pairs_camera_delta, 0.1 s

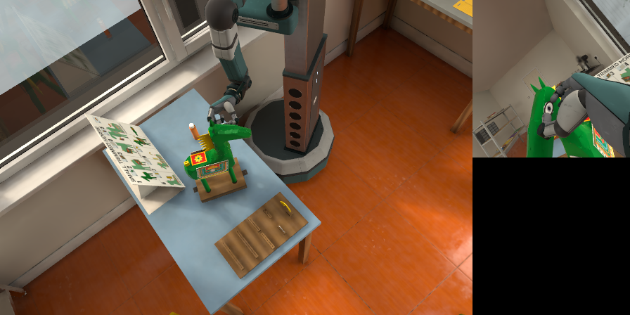R -42 -108 1249, 23 85 -47, -97 13 -22, 18, tips 17 21 107, 18 63 108, 6 44 68. Base. Camera 2108, -14 -46 -88

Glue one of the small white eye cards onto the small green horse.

position x=+3 y=-2 z=-3 rotation rx=+2.8 ry=-0.1 rz=-0.7 grip=-4 thumb thumb_x=-1 thumb_y=+2 thumb_z=-1 index index_x=+1 index_y=-4 index_z=-2 middle middle_x=+0 middle_y=+0 middle_z=+0 | base forward=+0 left=+0 turn_left=+0.0
